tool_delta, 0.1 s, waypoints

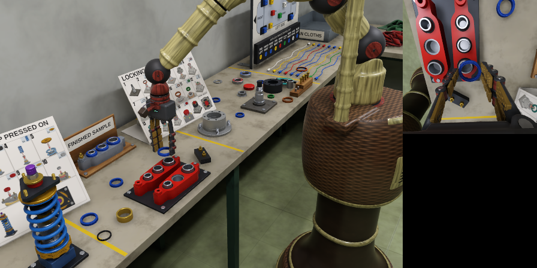R -161 695 1190, -1 100 0, -81 -1 58, 52. Base. Camera 799, -2 48 88, 100 5 0

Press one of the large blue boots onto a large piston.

R500489509500500500493 B500500500
